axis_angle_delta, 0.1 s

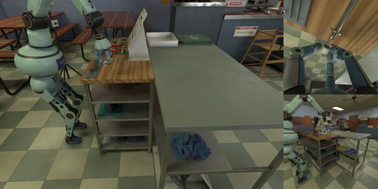R 483 -262 931, 16 2 -99, 99 -1 16, 15, tips 0 -36 146, 5 2 147, -6 1 146. Base. Camera 665 -1225 1332, 3 83 -56, 100 -4 0

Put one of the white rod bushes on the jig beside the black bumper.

position: 0.8 0.1 -1.7; rotation: -0.15 -0.98 0.16 1.0; gripper: 1.6; thumb: 0.0 0.9 -0.2; index: -1.5 -0.7 -1.0; middle: 1.5 -0.7 -0.9
base: 0.0 0.0 0.0
